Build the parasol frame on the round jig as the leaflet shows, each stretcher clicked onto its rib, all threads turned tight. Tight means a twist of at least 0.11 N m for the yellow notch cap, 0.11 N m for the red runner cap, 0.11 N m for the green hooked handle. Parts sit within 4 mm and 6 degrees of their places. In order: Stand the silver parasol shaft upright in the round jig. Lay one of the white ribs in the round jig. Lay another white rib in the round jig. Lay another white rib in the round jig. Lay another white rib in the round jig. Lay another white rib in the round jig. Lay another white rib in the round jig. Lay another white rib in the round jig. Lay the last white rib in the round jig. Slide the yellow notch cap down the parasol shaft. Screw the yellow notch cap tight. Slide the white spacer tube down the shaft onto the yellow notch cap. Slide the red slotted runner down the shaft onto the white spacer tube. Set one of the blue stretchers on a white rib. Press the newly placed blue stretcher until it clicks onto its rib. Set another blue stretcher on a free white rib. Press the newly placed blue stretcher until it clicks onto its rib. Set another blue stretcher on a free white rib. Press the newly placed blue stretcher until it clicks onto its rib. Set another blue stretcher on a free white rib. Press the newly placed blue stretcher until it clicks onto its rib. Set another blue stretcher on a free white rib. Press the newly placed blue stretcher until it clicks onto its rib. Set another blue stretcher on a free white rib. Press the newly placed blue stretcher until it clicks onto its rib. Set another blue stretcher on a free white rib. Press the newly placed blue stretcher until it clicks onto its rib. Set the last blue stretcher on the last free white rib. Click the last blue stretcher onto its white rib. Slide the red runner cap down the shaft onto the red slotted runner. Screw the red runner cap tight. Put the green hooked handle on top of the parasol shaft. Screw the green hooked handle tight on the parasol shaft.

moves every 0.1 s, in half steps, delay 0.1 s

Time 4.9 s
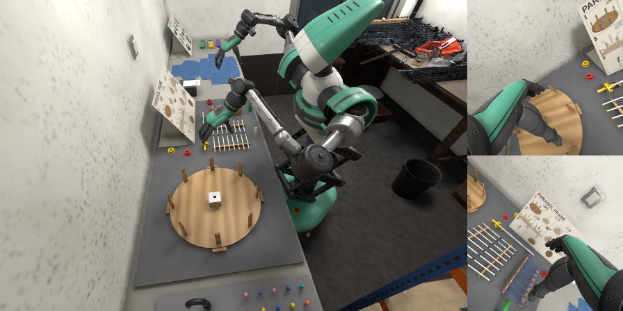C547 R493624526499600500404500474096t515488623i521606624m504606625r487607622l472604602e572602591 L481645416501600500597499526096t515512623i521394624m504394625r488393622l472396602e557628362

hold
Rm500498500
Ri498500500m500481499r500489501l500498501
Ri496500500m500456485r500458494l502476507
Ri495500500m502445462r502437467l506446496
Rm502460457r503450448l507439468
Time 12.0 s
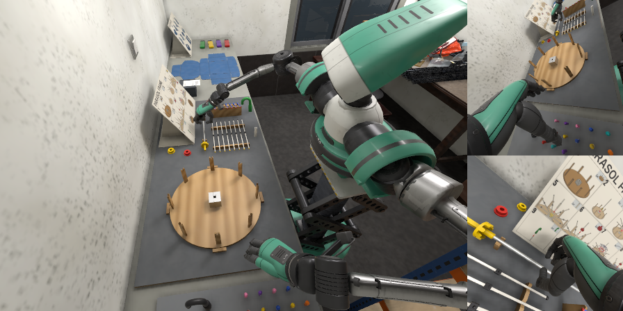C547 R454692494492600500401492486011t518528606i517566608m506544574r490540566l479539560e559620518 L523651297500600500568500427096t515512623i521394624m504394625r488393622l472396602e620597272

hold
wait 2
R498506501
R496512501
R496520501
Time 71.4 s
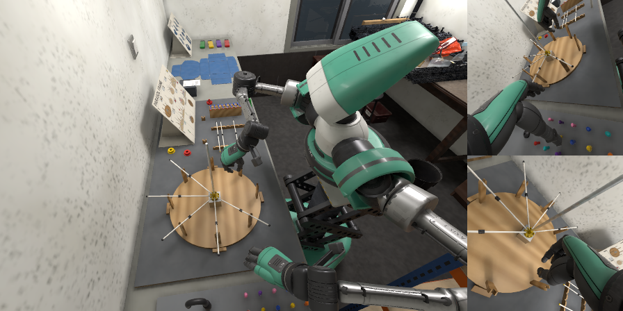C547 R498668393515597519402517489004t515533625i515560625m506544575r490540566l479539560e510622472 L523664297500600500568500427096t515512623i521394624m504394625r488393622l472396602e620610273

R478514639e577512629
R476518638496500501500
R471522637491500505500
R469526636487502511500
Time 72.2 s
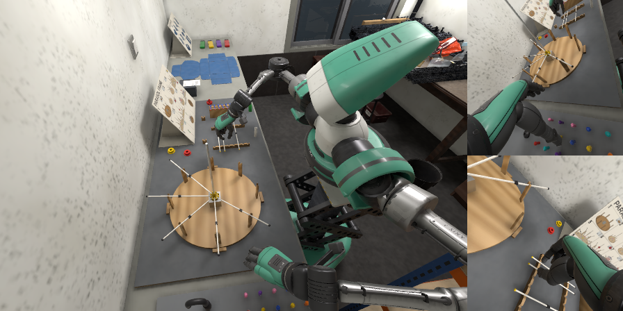C547 R486678451508599510401509487004t515533625i515560625m506544575r490540566l479539560e557628519 L523664297500600500568500427096t515512623i521394624m504394625r488393622l472396602e620610273

R476562616489500511500
R485560594492500507500
R492550567496500506500
R497530536
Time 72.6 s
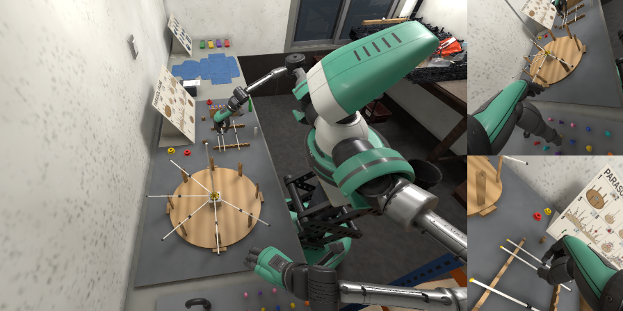C547 R481690475501600501401501486004t515533625i515560625m506544575r490540566l479539560e576626522 L523664297500600500568500427096t515512623i521394624m504394625r488393622l472396602e620610273

hold
hold
hold
hold
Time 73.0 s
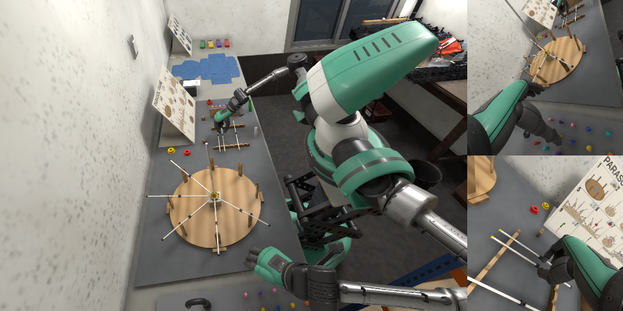C547 R481694479499600501401499486004t515533625i515560625m506544575r490540566l479539560e578626522 L523664297500600500568500427096t515512623i521394624m504394625r488393622l472396602e620610273

hold
R499498498
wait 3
R499506498
R499514498497500499500
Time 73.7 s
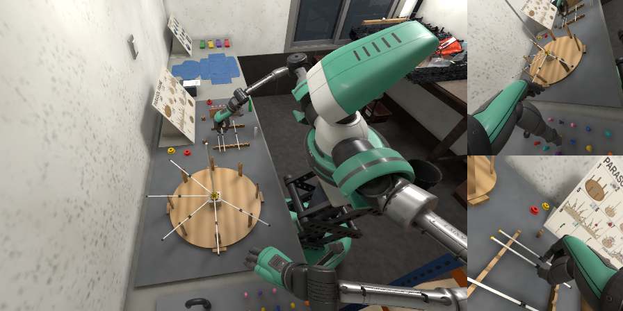C547 R480693479499600501401499486004t515533625i515560625m506544575r490540566l479539560e577626522 L523664297500600500568500427096t515512623i521394624m504394625r488393622l472396602e620610273

R500520500
R500522500
R500518500
R500514500t500503500i500497500
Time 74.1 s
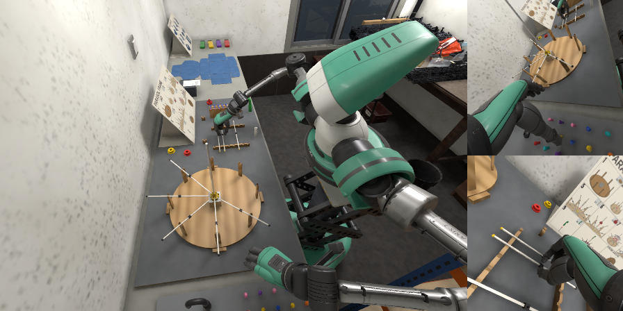C547 R480698479500600500401500486004t515533625i516560625m506544575r490540566l479539560e576626522 L523664297500600500568500427096t515512623i521394624m504394625r488393622l472396602e620610273

Rt500506500i501496500
hold
Rt500501500i501496500
Rt500504499i500497499m500500499l500500499
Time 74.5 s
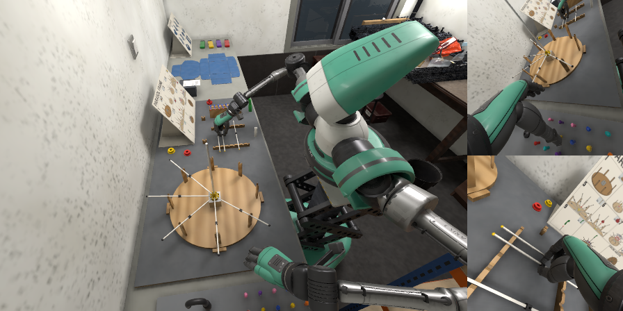C547 R480699479500600500401500486000t515536625i516556626m506544575r490540566l479539560e576626522 L523664297500600500568500427096t515512623i521394624m504394625r488393622l472396602e620610273

Rt501509497i501493497m500500497r500500497l501500497
R500498500i501493497
R499488498t501510497i501492497m500500497r500500497l501501497
R499472492m500500497r500500497l501500497e504506500
R499452468502502499500m500500497l501500498
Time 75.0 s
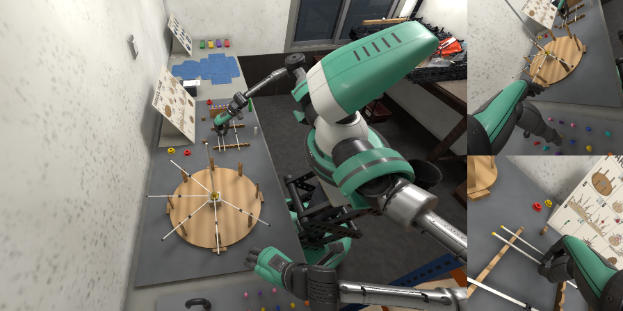C547 R480698478500600500401500486000t515537625i516556625m506544572r490540563l479539557e576626522 L523664297500600500568500427096t515512623i521394624m504394625r488393622l472396602e620610273

R499434442504502499500m500500497r500500497l500500498
R495424410508500499500
R490422386510500498500m500500497r500501497l500500498
R485430373510502498500
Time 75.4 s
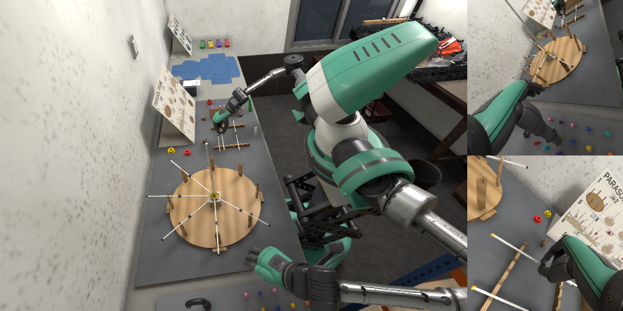C547 R480685467500600503401500487000t515537625i516556625m506544568r490540560l479539554e570627522 L523664297500600500568500427096t515512623i521394624m504394625r488393622l472396602e620610273

R483440367511502500500m500500497r500501498l500501498e362500454
R481452362511502502500e351494429
R480462360512502504500m500500497r499501499e353490408
R483486361512500504500e367494393
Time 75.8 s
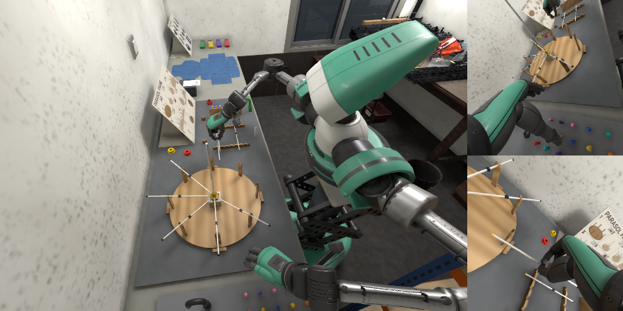C547 R476672440500599511401501489000t515537625i516556625m506544565r490541557l479540552e542627512 L523664297500600500568500427096t515512623i521394624m504394625r488393622l472396602e620610273

R483506367513500506500m500501498r499501499l500501499e387498385
R490526395510500505500
R495534425506500504500
R498526462503500501500
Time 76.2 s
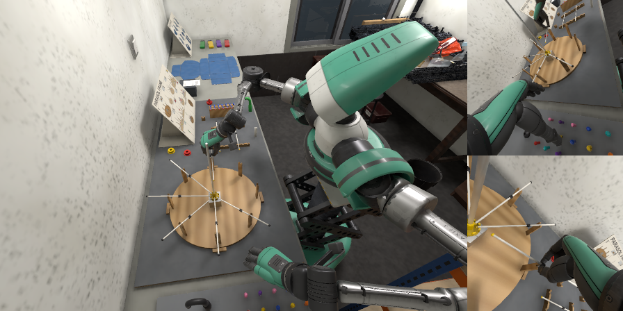C547 R472672413497598520401499490000t515537625i516556625m506545563r490542556l478541551e518627490 L523664297500600500568500427096t515512623i521394624m504394625r488393622l472396602e620610273

hold
hold
R503500501
hold
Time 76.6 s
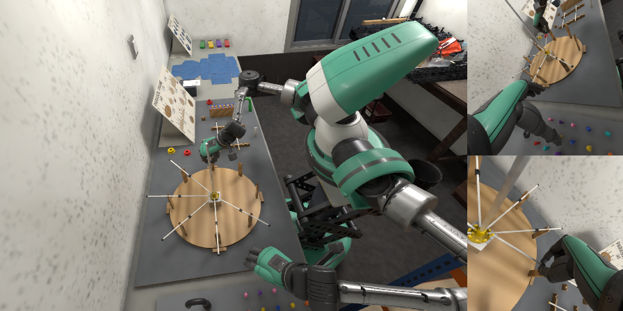C547 R472676408497598521400499490000t515537625i516556625m506545563r490542556l478541551e515629485 L523664297500600500568500427096t515512623i521394624m504394625r488393622l472396602e620610273

hold
hold
R501500502
hold
hold
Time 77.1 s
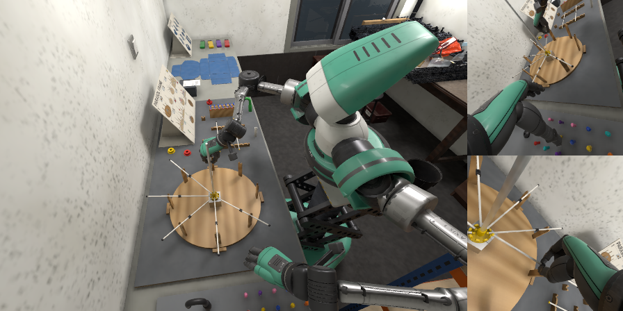C547 R472676408497598521401499490000t515537625i516556625m506545563r490542556l478541551e515629485 L523664297500600500568500427096t515512623i521394624m504394625r488393622l472396602e620610273

hold
R501504497
R500508496
R501512491501498502500
R501514491
